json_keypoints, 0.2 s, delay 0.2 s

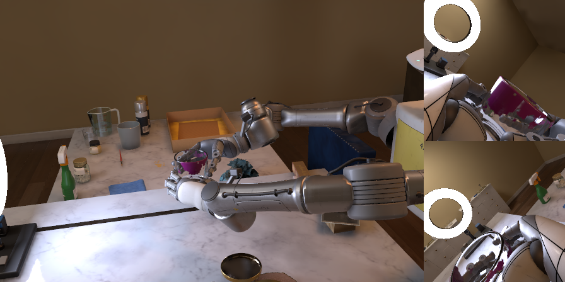R 740 -93 1111, 69 66 -31, 66 -74 -10, 104, tips 9 -9 133, 26 111 135, 7 111 135, -11 112 132. L 742 -88 1080, -14 -97 -21, -97 17 -15, 84, tips 11 -1 134, 25 -103 135, 6 -100 136, -11 -97 131. Camera 835 961 1619, -13 -92 -38, -98 17 -5
{"right": {"points": [657.0, -172.2, 1147.2, 698.5, -47.4, 1116.7, 780.6, -139.0, 1104.3], "thumb": [9.0, -8.8, 133.0], "index": [25.5, 111.1, 135.2], "middle": [7.0, 111.1, 135.4], "ring": [-11.3, 112.3, 131.8]}, "left": {"points": [758.8, 28.0, 1105.6, 692.0, -79.3, 1072.3, 792.9, -97.0, 1088.3], "thumb": [10.6, -1.4, 133.6], "index": [25.0, -102.7, 135.3], "middle": [6.5, -99.9, 135.5], "ring": [-11.4, -96.6, 131.2]}}

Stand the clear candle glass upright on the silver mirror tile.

{"right": {"points": [653.0, -175.5, 1147.0, 694.4, -50.7, 1116.5, 776.6, -142.3, 1104.1], "thumb": [8.3, -10.8, 133.3], "index": [24.5, 112.5, 135.2], "middle": [6.9, 111.6, 135.3], "ring": [-11.3, 113.2, 131.8]}, "left": {"points": [758.7, 28.0, 1106.4, 699.1, -80.6, 1074.4, 785.5, -95.8, 1088.1], "thumb": [10.6, -33.4, 131.7], "index": [23.9, -82.3, 136.2], "middle": [6.4, -91.8, 135.3], "ring": [-11.3, -93.6, 131.2]}}
